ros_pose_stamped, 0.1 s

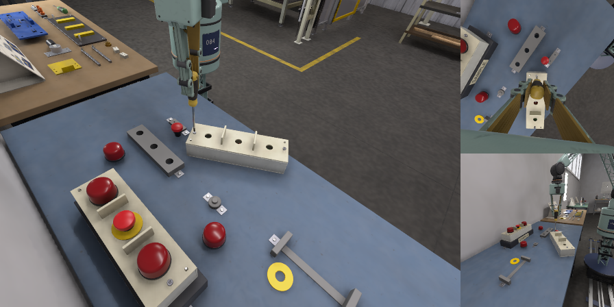R 645 -554 239, 0 0 -100, -46 89 0, 31. Base. Camera 1085 -895 569, -43 53 -74, 72 69 8
pose: {position: {x: 0.6447, y: -0.5541, z: 0.2392}, orientation: {x: -0.239, y: 0.971, z: 0.002, w: 0.000}}
gripper: {position: 0.0306}
base: {forward: 0.0000, left: 0.0000, turn_left: 0.000}

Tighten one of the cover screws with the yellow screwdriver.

pose: {position: {x: 0.6455, y: -0.5553, z: 0.2382}, orientation: {x: -0.404, y: 0.915, z: 0.002, w: 0.000}}
gripper: {position: 0.0205}
base: {forward: 0.0001, left: 0.0000, turn_left: 0.000}
